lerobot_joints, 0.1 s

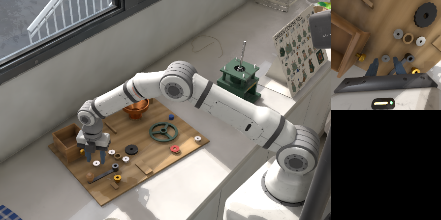R joints -24 62 68 0 50 -98, 679 277 45, 0 -1 -100, -84 -54 1, 43. Torso joints 536. Base. Camera -281 953 1233, 52 -57 -64, -73 -69 2
{"j1.pos": -24.1, "j2.pos": 62.5, "j3.pos": 67.7, "j4.pos": -0.3, "j5.pos": 50.2, "j6.pos": -98.1, "grip.pos": 39, "t1.pos": 536.2, "forward.pos": 0.0, "left.pos": 0.0, "turn_left.pos": 0.0}

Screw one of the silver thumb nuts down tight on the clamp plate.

{"j1.pos": -24.2, "j2.pos": 63.9, "j3.pos": 67.0, "j4.pos": -0.3, "j5.pos": 49.3, "j6.pos": -98.1, "grip.pos": 39, "t1.pos": 536.2, "forward.pos": -0.2, "left.pos": 0.0, "turn_left.pos": 0.0}
